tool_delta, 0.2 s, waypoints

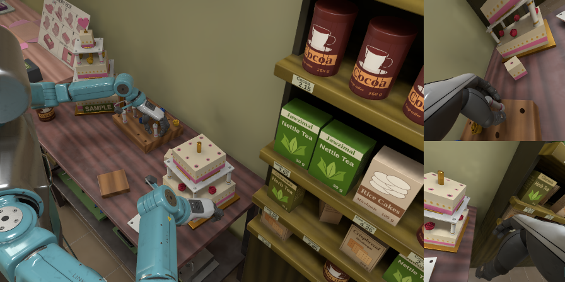R -15 814 563, -9 96 25, 96 1 30, 78, tips 15 0 124, 21 93 125, 4 93 125. L -188 943 1052, 0 100 -1, -99 0 12, 27, tips 15 -26 125, 24 -68 125, 6 -68 125. Base. Camera 1007, 2 68 73, 100 -3 0

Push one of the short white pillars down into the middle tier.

R500500500500500500501t500500500i500500500m500499500 L500500499500500500493t500495500i500504500m500504500 B500500500
